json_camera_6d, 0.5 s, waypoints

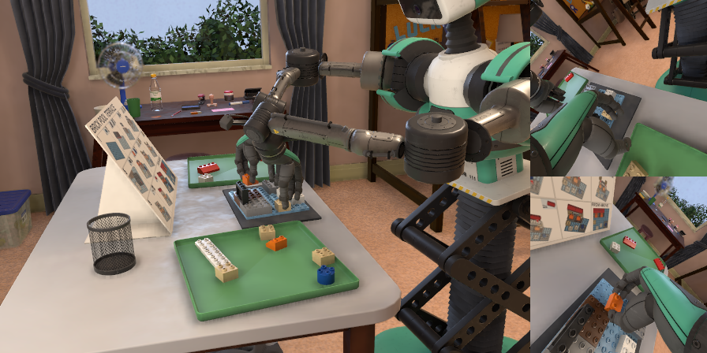R -42 -1 1284, 4 95 32, -44 -27 86, 26, tips 15 27 124, 24 68 125, 6 68 125, -10 43 56, -22 42 51. L 55 50 1109, 5 95 30, -36 30 -89, 41, tips 15 -19 124, 24 -75 125, 6 -75 125, -10 -40 66, -22 -39 60. Base. Camera 459, -4 -95 -30
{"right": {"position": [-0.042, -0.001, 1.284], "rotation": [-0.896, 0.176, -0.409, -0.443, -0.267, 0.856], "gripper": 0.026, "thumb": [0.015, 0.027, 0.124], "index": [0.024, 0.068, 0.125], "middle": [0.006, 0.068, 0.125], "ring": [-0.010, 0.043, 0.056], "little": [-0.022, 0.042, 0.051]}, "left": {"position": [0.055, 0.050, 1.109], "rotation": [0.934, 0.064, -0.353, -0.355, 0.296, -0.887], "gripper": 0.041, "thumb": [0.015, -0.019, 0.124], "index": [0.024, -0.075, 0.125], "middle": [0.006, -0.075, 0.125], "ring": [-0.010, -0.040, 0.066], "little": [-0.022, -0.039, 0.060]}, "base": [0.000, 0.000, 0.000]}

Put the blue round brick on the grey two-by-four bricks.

{"right": {"position": [-0.032, 0.015, 1.255], "rotation": [-0.958, 0.130, -0.257, -0.285, -0.289, 0.914], "gripper": 0.011, "thumb": [0.017, 0.055, 0.114], "index": [0.022, 0.054, 0.121], "middle": [0.005, 0.053, 0.119], "ring": [-0.011, 0.043, 0.056], "little": [-0.022, 0.042, 0.051]}, "left": {"position": [0.085, 0.097, 0.969], "rotation": [0.704, 0.179, -0.688, -0.709, 0.243, -0.662], "gripper": 0.042, "thumb": [0.015, -0.018, 0.124], "index": [0.024, -0.075, 0.125], "middle": [0.006, -0.076, 0.125], "ring": [-0.010, -0.040, 0.066], "little": [-0.021, -0.039, 0.060]}, "base": [0.000, 0.000, 0.000]}
